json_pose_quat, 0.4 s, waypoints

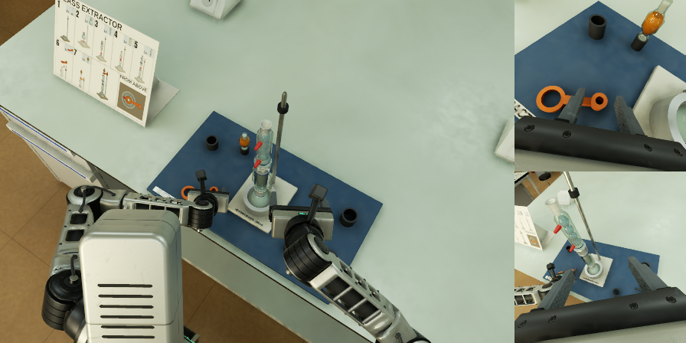R 454 -56 390, 69 39 -62, 49 -87 0, 90. L 504 219 44, 63 30 -72, 43 -90 0, 50. Camera 81 -161 1193, 42 23 -88, 53 -85 3
{"right": {"position": [0.454, -0.056, 0.390], "rotation": [0.111, -0.869, -0.229, -0.424], "gripper": 0.090}, "left": {"position": [0.504, 0.219, 0.044], "rotation": [0.084, -0.904, -0.204, -0.366], "gripper": 0.050}}

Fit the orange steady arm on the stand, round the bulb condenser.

{"left": {"position": [0.504, 0.220, 0.046], "rotation": [0.030, -0.924, -0.069, -0.375]}}
